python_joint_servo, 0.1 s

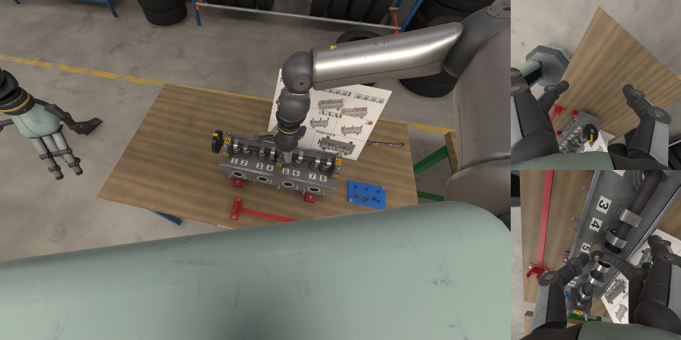R joints 92 34 -108 115 -74 -5 163, 444 -140 201, 0 0 -100, 99 13 0, 20, tips 0 -20 145, 23 81 143, 0 18 146, -23 82 144. L joints 125 65 -130 100 -80 12 -50, 490 452 315, 0 1 -100, 99 16 0, 83, tips 0 52 145, 23 -102 130, 0 -49 146, -23 -102 129. Torso joints 854. Base. Camera 117 -7 780, 44 -6 -90, -13 -99 0
right.servo_j([1.611, 0.591, -1.882, 2.002, -1.288, -0.091, 2.838])
right.gripper.move(0.020)
right.move_thumb(0.000, -0.020, 0.145)
right.move_index(0.023, 0.081, 0.143)
right.move_middle(0.000, 0.018, 0.146)
right.move_ring(-0.023, 0.082, 0.144)
left.servo_j([2.178, 1.136, -2.272, 1.740, -1.395, 0.210, -0.874])
left.gripper.move(0.083)
left.move_thumb(0.000, 0.052, 0.145)
left.move_index(0.023, -0.102, 0.130)
left.move_middle(0.000, -0.049, 0.146)
left.move_ring(-0.023, -0.102, 0.129)
torso.move(0.854)
base.move(0.000, 0.000, 0.000)

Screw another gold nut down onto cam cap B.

right.servo_j([1.670, 0.565, -1.949, 2.000, -1.246, -0.049, 2.698])
right.move_index(0.023, 0.097, 0.134)
right.move_ring(-0.023, 0.095, 0.136)
left.servo_j([2.178, 1.136, -2.272, 1.738, -1.396, 0.210, -0.876])
left.gripper.move(0.084)
left.move_ring(-0.023, -0.102, 0.130)
